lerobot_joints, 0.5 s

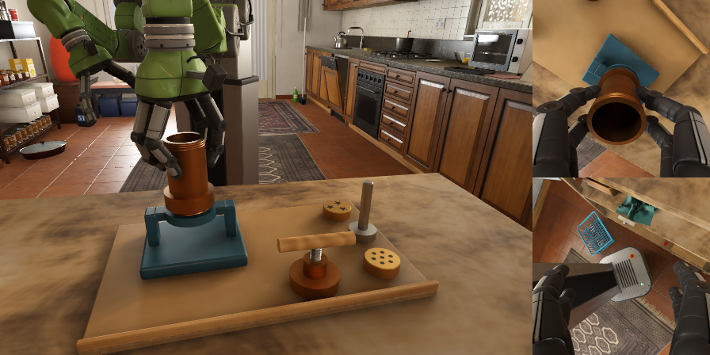R joints -19 -56 72 100 95 -152 118, 266 -7 156, -18 43 -88, 89 -31 -33, 126, tips 18 -74 147, 18 74 147, -18 74 147, -18 -74 147. L joints 25 -3 71 45 62 -150 -157, 500 399 155, -1 -1 -100, 97 -24 -1, 41, tips 19 24 145, 18 -32 146, -18 -29 146, -18 21 145. Torso joints 754. Base. Camera 849 721 328, -81 -44 -39, -48 88 0
{"right_j1.pos": -18.5, "right_j2.pos": -56.0, "right_j3.pos": 72.4, "right_j4.pos": 100.0, "right_j5.pos": 94.8, "right_j6.pos": -152.2, "right_j7.pos": 118.1, "right_grip.pos": 100, "right_thumb_x.pos": 18.4, "right_thumb_y.pos": -73.8, "right_thumb_z.pos": 146.7, "right_index_x.pos": 18.4, "right_index_y.pos": 73.7, "right_index_z.pos": 146.7, "right_middle_x.pos": -18.4, "right_middle_y.pos": 73.7, "right_middle_z.pos": 146.7, "right_ring_x.pos": -18.4, "right_ring_y.pos": -73.6, "right_ring_z.pos": 146.7, "left_j1.pos": 25.3, "left_j2.pos": -3.0, "left_j3.pos": 71.3, "left_j4.pos": 45.4, "left_j5.pos": 62.1, "left_j6.pos": -150.4, "left_j7.pos": -157.0, "left_grip.pos": 32, "left_thumb_x.pos": 18.5, "left_thumb_y.pos": 24.4, "left_thumb_z.pos": 145.3, "left_index_x.pos": 18.4, "left_index_y.pos": -32.4, "left_index_z.pos": 145.9, "left_middle_x.pos": -18.4, "left_middle_y.pos": -28.5, "left_middle_z.pos": 145.8, "left_ring_x.pos": -18.4, "left_ring_y.pos": 20.9, "left_ring_z.pos": 144.6, "t1.pos": 754.0, "forward.pos": 0.0, "left.pos": 0.0, "turn_left.pos": 0.0}

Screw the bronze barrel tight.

{"right_j1.pos": -18.5, "right_j2.pos": -56.0, "right_j3.pos": 72.5, "right_j4.pos": 99.9, "right_j5.pos": 94.8, "right_j6.pos": -152.3, "right_j7.pos": 118.0, "right_grip.pos": 100, "right_thumb_x.pos": 18.4, "right_thumb_y.pos": -73.8, "right_thumb_z.pos": 146.7, "right_index_x.pos": 18.4, "right_index_y.pos": 73.6, "right_index_z.pos": 146.7, "right_middle_x.pos": -18.4, "right_middle_y.pos": 73.6, "right_middle_z.pos": 146.7, "right_ring_x.pos": -18.4, "right_ring_y.pos": -73.6, "right_ring_z.pos": 146.7, "left_j1.pos": 25.3, "left_j2.pos": -2.8, "left_j3.pos": 71.2, "left_j4.pos": 45.2, "left_j5.pos": 62.1, "left_j6.pos": -150.5, "left_j7.pos": -157.1, "left_grip.pos": 20, "left_thumb_x.pos": 18.0, "left_thumb_y.pos": 6.3, "left_thumb_z.pos": 138.3, "left_index_x.pos": 18.4, "left_index_y.pos": -1.1, "left_index_z.pos": 135.9, "left_middle_x.pos": -18.4, "left_middle_y.pos": 1.3, "left_middle_z.pos": 134.8, "left_ring_x.pos": -18.4, "left_ring_y.pos": -1.9, "left_ring_z.pos": 135.5, "t1.pos": 754.0, "forward.pos": 0.0, "left.pos": 0.0, "turn_left.pos": 0.0}
